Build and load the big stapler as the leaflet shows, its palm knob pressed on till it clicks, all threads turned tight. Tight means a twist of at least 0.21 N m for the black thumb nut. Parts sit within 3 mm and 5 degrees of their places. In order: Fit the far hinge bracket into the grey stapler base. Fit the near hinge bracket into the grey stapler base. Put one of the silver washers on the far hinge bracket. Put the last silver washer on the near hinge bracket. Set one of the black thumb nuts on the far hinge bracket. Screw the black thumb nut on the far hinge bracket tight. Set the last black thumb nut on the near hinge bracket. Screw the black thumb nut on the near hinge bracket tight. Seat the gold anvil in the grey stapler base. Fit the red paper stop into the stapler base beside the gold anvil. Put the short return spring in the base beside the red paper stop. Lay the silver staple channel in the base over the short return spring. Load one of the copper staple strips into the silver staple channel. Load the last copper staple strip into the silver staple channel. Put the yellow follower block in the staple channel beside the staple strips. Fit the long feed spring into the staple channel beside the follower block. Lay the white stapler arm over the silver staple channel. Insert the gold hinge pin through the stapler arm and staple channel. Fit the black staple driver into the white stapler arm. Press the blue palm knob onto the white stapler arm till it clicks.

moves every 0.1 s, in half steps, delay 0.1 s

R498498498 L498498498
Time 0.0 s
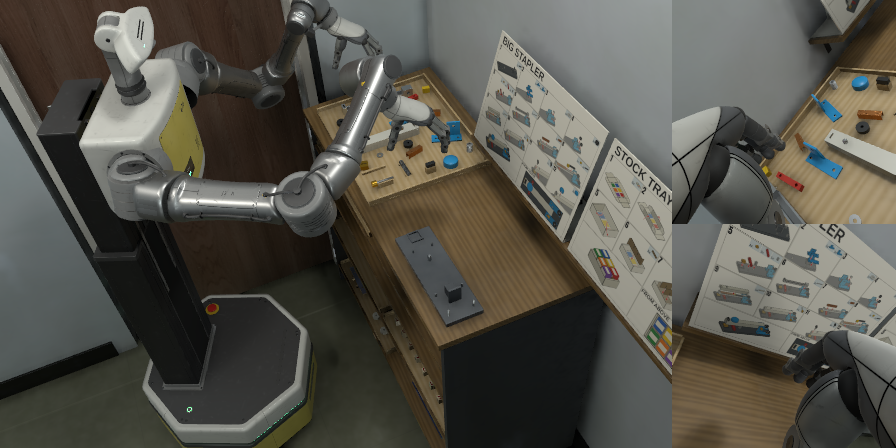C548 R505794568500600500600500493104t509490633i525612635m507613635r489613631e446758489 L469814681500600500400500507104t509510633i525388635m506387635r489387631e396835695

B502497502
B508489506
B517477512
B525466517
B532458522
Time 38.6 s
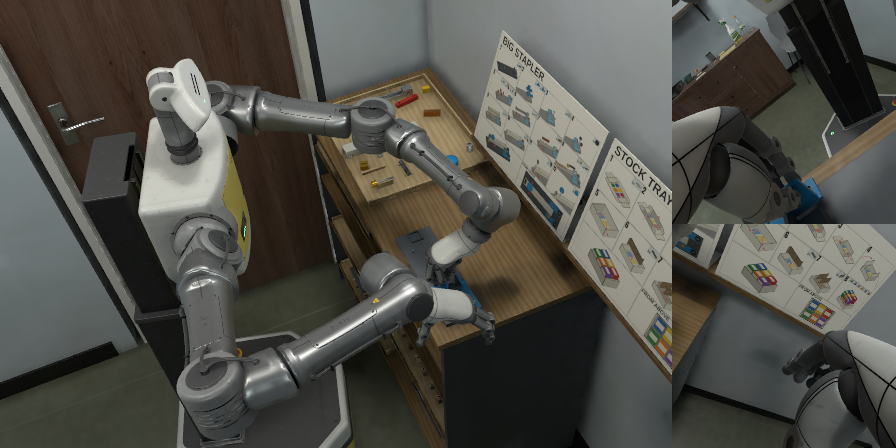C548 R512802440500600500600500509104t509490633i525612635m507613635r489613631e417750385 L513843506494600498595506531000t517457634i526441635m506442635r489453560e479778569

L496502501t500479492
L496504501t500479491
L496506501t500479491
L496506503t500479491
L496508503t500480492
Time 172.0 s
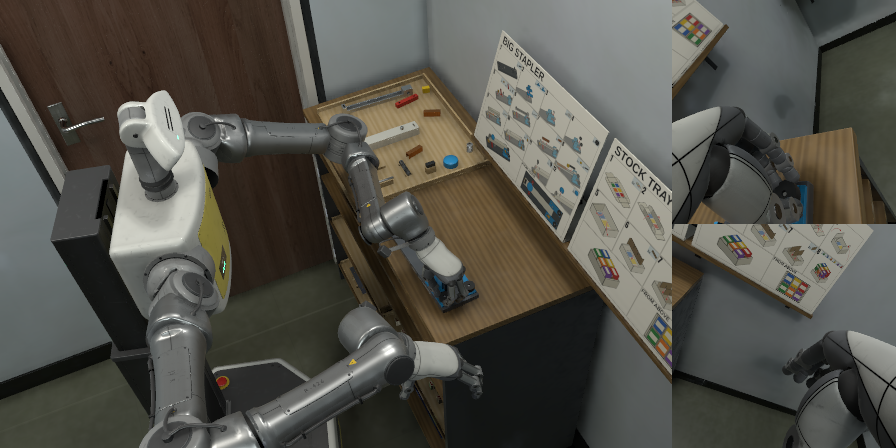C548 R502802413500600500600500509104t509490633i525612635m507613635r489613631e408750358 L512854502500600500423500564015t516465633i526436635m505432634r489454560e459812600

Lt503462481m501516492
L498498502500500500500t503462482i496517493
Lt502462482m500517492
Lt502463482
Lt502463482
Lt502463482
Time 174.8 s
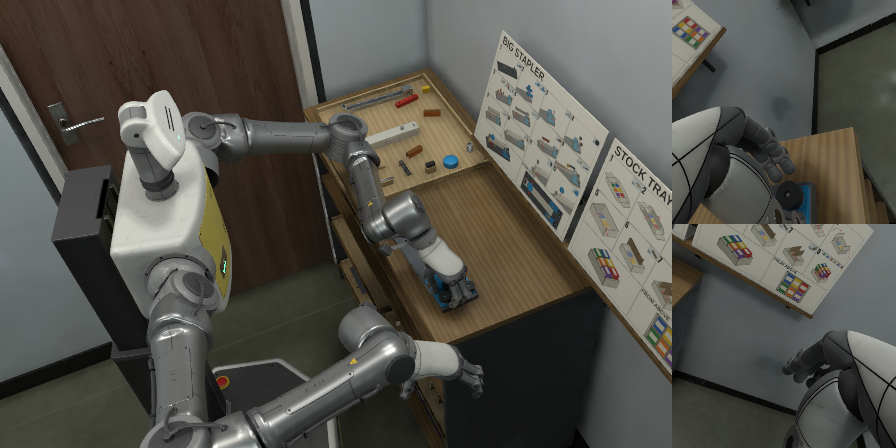C548 R503802413500600500600500509104t509490633i525612635m507613635r489613631e408750358 L513854502500600500423500564036t514476634i526424635m507423635r489456571e459812600

L496498503500496500500
L499498504500484500500
L499498504500470500500
L498498502500464500500
L496498501500462500500
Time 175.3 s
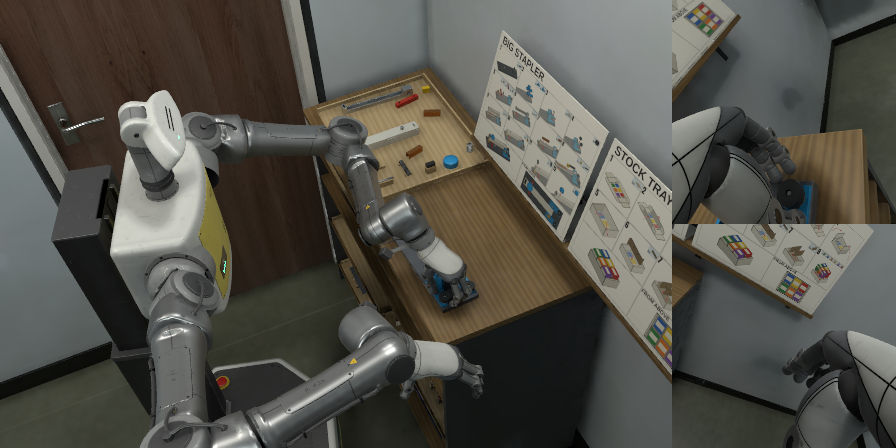C548 R503802413500600500600500509104t509490633i525612635m507613635r489613631e408750358 L513854502500600500414500550035t514475634i526424635m507424635r489457572e459815598

L498500500500462500500
L498500502500462498500
L498498502502462498500
L498498500502462500500
L498498500500462500500e506508464
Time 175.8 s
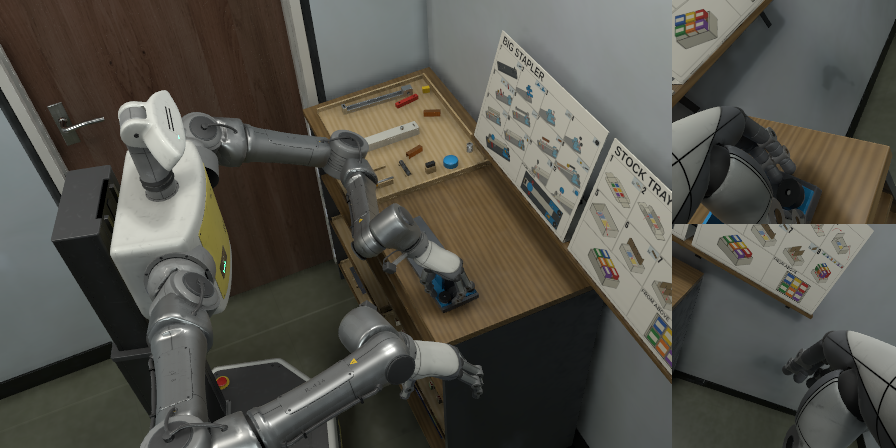C548 R503802413500600500600500509104t509490633i525612635m507613635r489613631e408750358 L513854502500600500402500518035t514475634i526424635m507424635r489457572e459820590

L496498501500464500500
L498498502502464500500
L498498500502462500500
L498498500500462500500
L498498500500462500500
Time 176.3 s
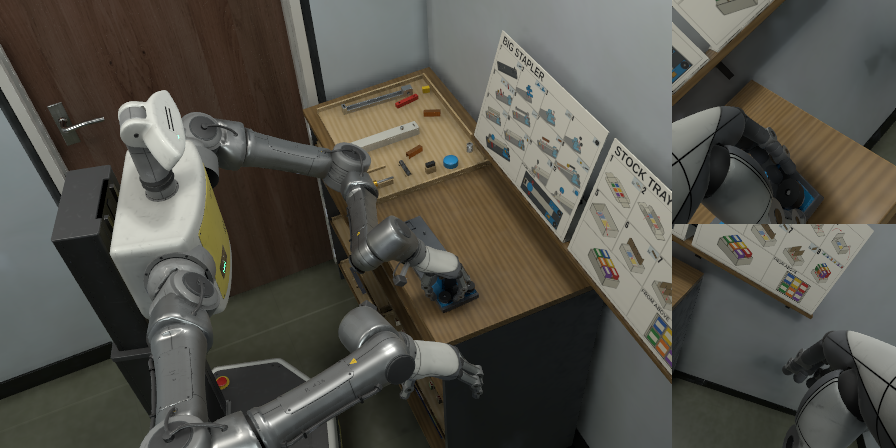C548 R503802413500600500600500509104t509490633i525612635m507613635r489613631e408750358 L513854502500600499401500485035t514475634i526424635m507424635r489457572e459823581

L498500500502462500500
L498498500502466500500
L498498500500480500500
hold
hold
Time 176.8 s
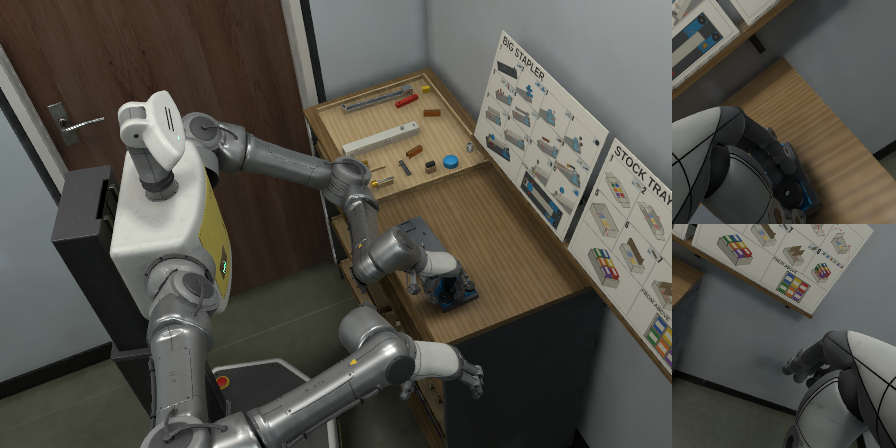C548 R503802413500600500600500509104t509490633i525612635m507613635r489613631e408750358 L513854502500600500407500463035t514475634i526424635m507424635r489457572e459825574

L496498503
L496498503502500500500t501497500i500503500m500503500
L497498505t501495500i500504500m500504500e504494499
Li500504500m500504500e504494501
Lt501496500i500504500m500504500
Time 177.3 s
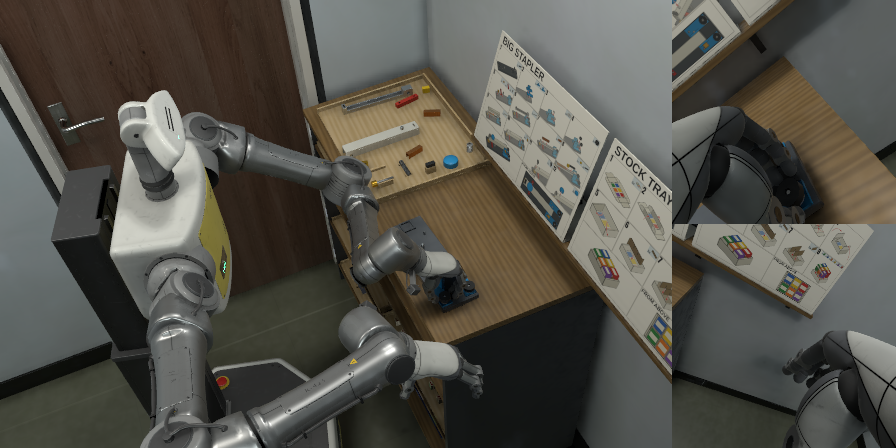C548 R503802413500600500600500509104t509490633i525612635m507613635r489613631e408750358 L513854503500600501407500463027t515471634i526428635m507428635r489457572e459824574

Lt501496500i500504500m500504500
Li500504500m500505500
Lt500501500i500504500m500502500
L498500500t500499500i499500500m500501500
Lt502483495i498507498m499507497r500500498
Lt504467487i498514495m499515493r500500497
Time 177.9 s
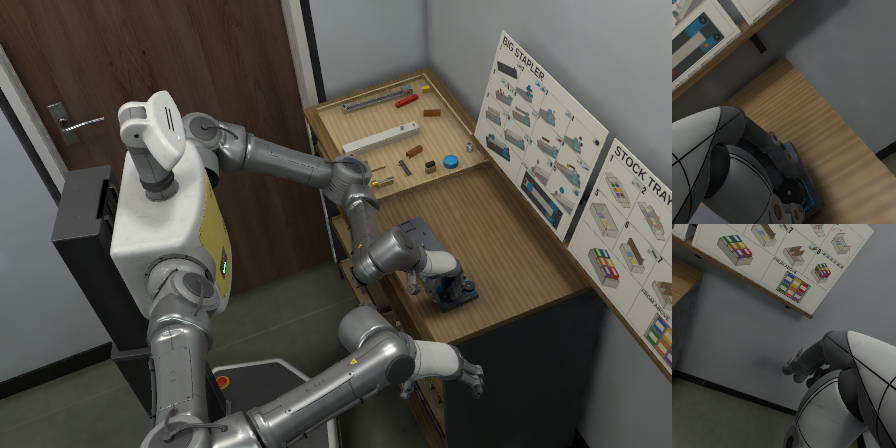C548 R503802413500600500600500509104t509490633i525612635m507613635r489613631e408750358 L513854502500600501407500463021t515468634i525432635m507431635r489457571e459824574

L498498502500512500500t505458480i497520492m499520490r500500497
L498498502500528500500t505460481r500500497
L498498502498536500500t505460481r500500497
L498498502498536500500t505460481i497520492r500500497
L498498502500538498500t504461481m500520491r500500497e501484540
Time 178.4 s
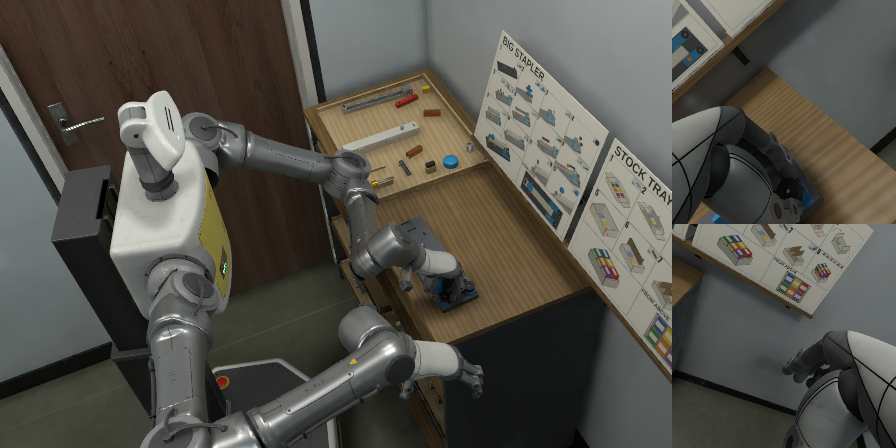C548 R503802413500600500600500509104t509490633i525612635m507613635r489613631e408750358 L513854502500600500401500483017t516466634i525433635m506432635r489457566e459823580

L498498502500536498500t504460481r500499497
L499498504500524500500t504461481r500499497
Lt504461481
Lt504461481m499521490r500499498
Lt504461481
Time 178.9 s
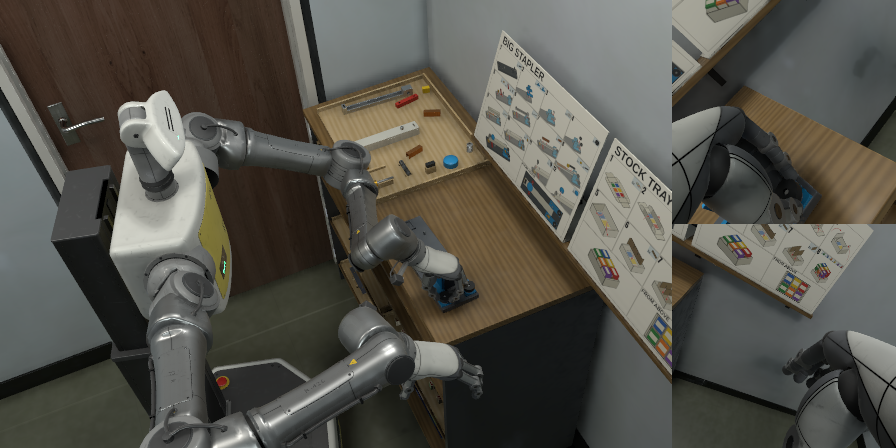C548 R503802413500600500600500509104t509490633i525612635m507613635r489613631e408750358 L513854502500600501400500499017t516466634i524433635m508432635r489455561e459821585

L499498504498506500500t504461481i498519493r500499499
L499498504500516500500t504461481r500498499
L499498504500530500500t504461481
L499498504500538500500t503461481
L499498506500540500500t503461481i498518493
L499498504500538500500t503460481
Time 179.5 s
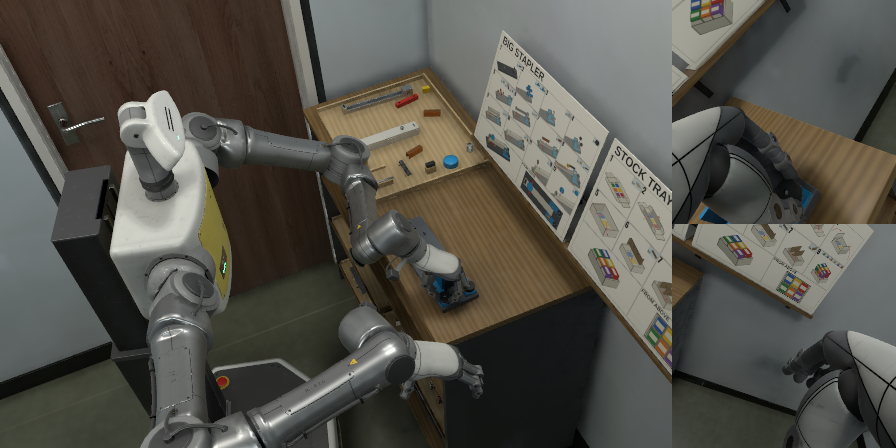C548 R503802413500600500600500509104t509490633i525612635m507613635r489613631e408750358 L513854502500600501402500520017t516466634i525434635m508432635r489453560e459819591

L499498504498536500500t503461481
L501498506498526500500t503460481e502484522
Lt503461481i497517493m498522489
Lt503461481i497515494
Lt503461481
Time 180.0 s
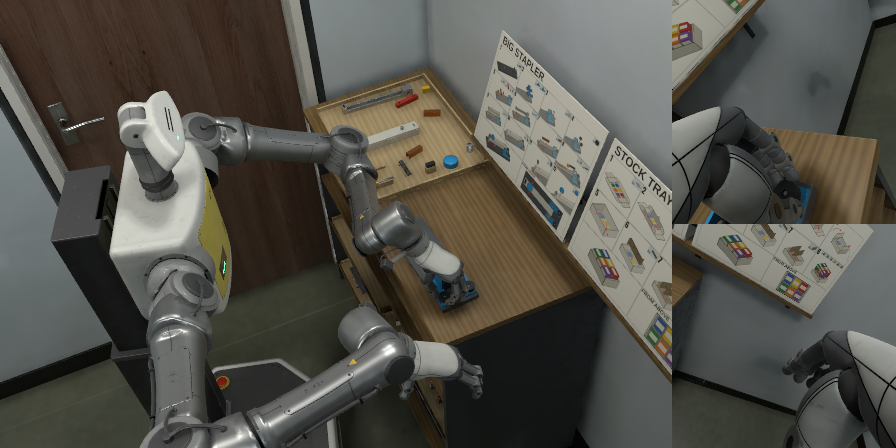C548 R503802413500600500600500509104t509490633i525612635m507613635r489613631e408750358 L513854502500600500407500536016t516466634i526436634m508431635r489453560e459817595

L501498508500506500500t503461481
L501498508500518500500t503461481i497514494
L501498508500530500500t503461481
L501498508500538500500t503461481m496523488
L501498508500540498500t503461481
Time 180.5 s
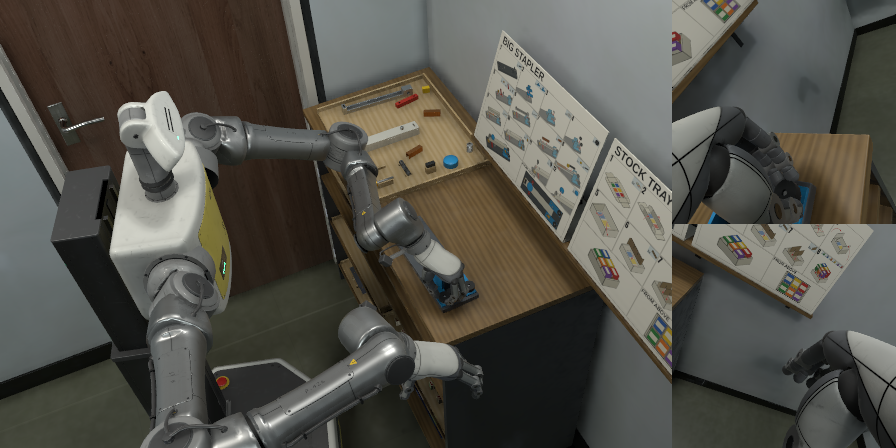C548 R503802413500600500600500509104t509490633i525612635m507613635r489613631e408750358 L512854502500600500413500550016t516465633i525436634m506431635r489453560e459815598

L504498509500540498500t503462482
L506498509500536500500t502464482
L506498509500524500500t502465483m506523489
Lt501466483
Lt500466483m507525487
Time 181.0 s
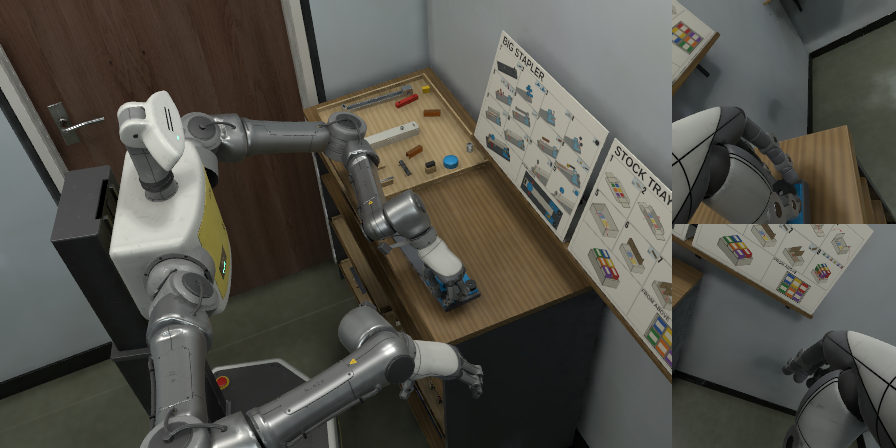C548 R503802413500600500600500509104t509490633i525612635m507613635r489613631e408750358 L513854502500600500427501568012t517462633i525437634m500430635r489453560e459811601

Lt500466483m506525487
Lt499467484m507526487
Lt499467484m507526486
L498498502500500500500t498467484
Lt498467484m506525488
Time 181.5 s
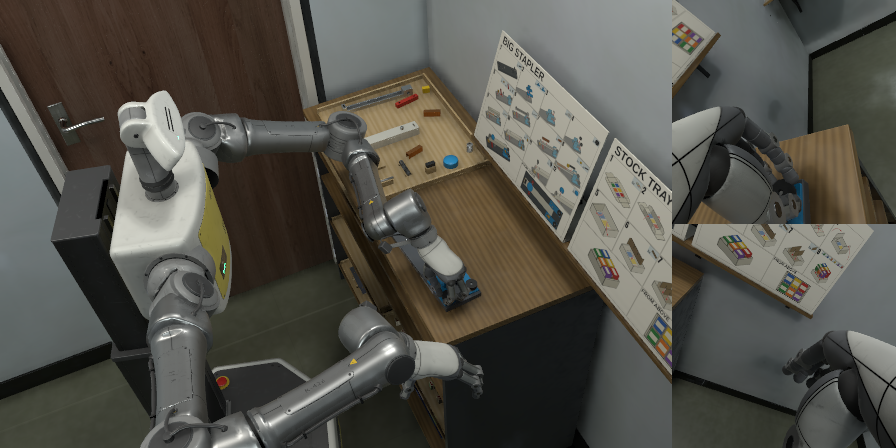C548 R503802413500600500600500509104t509490633i525612635m507613635r489613631e408750358 L513854502500600499426501568006t517459632i524445630m509429636r489453560e459812601

Lt497469485i499504499m498528486
Lt497470485i500499501
Lt496474487i499509496m495526487
Lt502477487i498515494m501521490
Lt501480489i497518493
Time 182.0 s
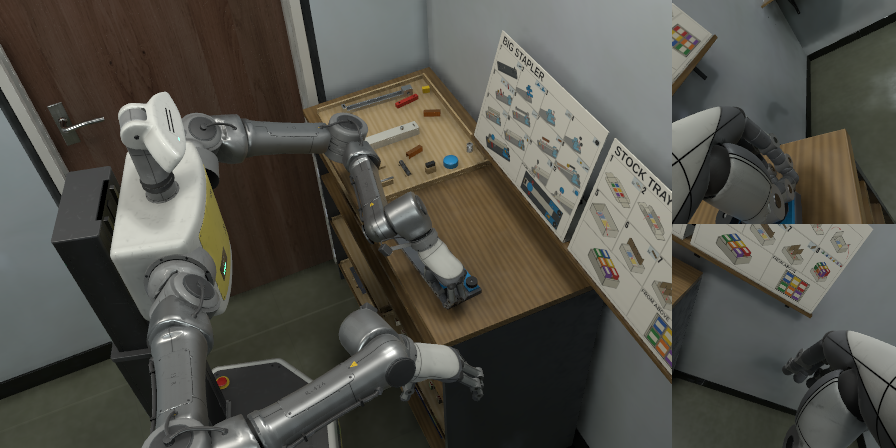C548 R503802412500600500600500509104t509490633i525612635m507613635r489613631e408750358 L513855501500600499427501569000t520445627i525438634m504439633r489453560e459812601

Lm501517492
Lt504483489i497517493
Lt502493494i498511496m504512494r500501502
L500494512502500500500t497514503i500497500m504498498r500501505
L500494510t494531506i502486502m503485501r500503509
